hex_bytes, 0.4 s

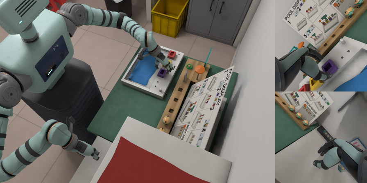R -248 905 244, 0 100 0, 90 0 -44, 24, tips 12 21 104, 18 58 105, 4 58 105. L 71 981 709, -1 100 1, -89 -1 46, 48, tips 13 -9 104, 18 -69 105, 3 -70 106. Base. Camera 1056, -6 86 51, 100 6 0

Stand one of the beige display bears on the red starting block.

800800800800800800B0B800800800800800800800800800A356E05B78087FF7E4671800800800800800800800800800800800800
